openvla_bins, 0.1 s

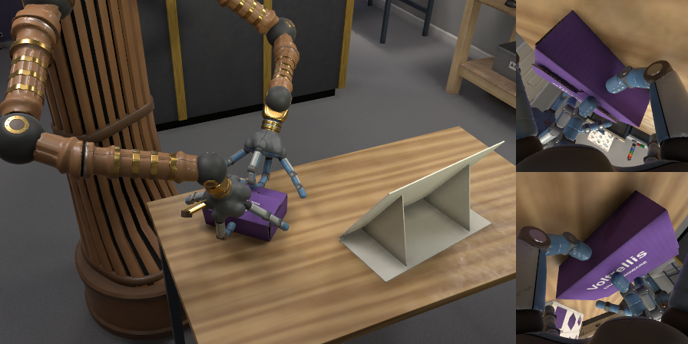R -60 123 1443, 18 45 87, 33 -86 38, 47, tips 0 -33 163, 146 0 157, 0 34 163, -145 0 157. L -8 51 1546, -25 97 -7, 28 15 95, 26, tips 0 22 163, 146 0 158, 0 -24 163, -146 0 157. Base. Camera 1010, 0 -81 -59

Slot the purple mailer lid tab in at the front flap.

128 128 128 130 128 127 62 128 128 128 128 128 128 128 128 128 128 128 128 128 128 128 128 128 128 38 128 128 128 128 128 128 128 128 128 128 128 128 128 128 128
